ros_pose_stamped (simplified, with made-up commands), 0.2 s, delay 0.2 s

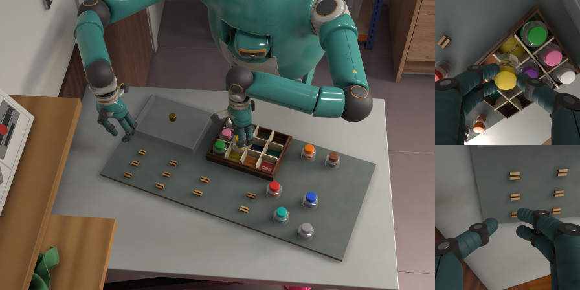R 596 -180 145, -1 8 -100, -5 100 8, 21, tips 0 -20 145, 12 19 146, -12 18 146. L 446 123 124, 0 0 -100, -66 -75 0, 18, tips 0 18 145, 12 -17 146, -12 -18 147. Base. Camera 1479 630 1577, -53 -30 -79, -45 89 -3
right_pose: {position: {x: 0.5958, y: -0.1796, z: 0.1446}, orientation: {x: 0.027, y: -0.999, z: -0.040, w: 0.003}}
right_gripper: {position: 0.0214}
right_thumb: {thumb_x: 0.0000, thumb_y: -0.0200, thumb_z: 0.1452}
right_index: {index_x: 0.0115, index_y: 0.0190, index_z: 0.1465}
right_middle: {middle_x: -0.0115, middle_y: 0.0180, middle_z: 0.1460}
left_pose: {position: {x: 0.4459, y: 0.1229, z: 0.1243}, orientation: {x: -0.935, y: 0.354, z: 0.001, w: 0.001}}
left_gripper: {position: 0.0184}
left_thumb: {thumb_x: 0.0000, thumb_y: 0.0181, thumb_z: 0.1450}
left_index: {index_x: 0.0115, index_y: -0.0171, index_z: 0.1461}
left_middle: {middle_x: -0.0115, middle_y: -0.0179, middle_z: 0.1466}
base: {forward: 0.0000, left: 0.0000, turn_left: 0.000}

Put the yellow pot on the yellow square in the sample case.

right_pose: {position: {x: 0.5959, y: -0.1796, z: 0.1447}, orientation: {x: 0.027, y: -0.999, z: -0.040, w: 0.003}}
right_gripper: {position: 0.0218}
right_thumb: {thumb_x: 0.0000, thumb_y: -0.0207, thumb_z: 0.1451}
right_index: {index_x: 0.0115, index_y: 0.0194, index_z: 0.1465}
right_middle: {middle_x: -0.0115, middle_y: 0.0191, middle_z: 0.1460}
left_pose: {position: {x: 0.4477, y: 0.1081, z: 0.1108}, orientation: {x: -0.935, y: 0.354, z: 0.000, w: -0.001}}
left_gripper: {position: 0.0036}
left_thumb: {thumb_x: 0.0000, thumb_y: 0.0086, thumb_z: 0.1415}
left_index: {index_x: 0.0115, index_y: -0.0102, index_z: 0.1441}
left_middle: {middle_x: -0.0115, middle_y: -0.0106, middle_z: 0.1443}
base: {forward: -0.0001, left: -0.0002, turn_left: 0.000}
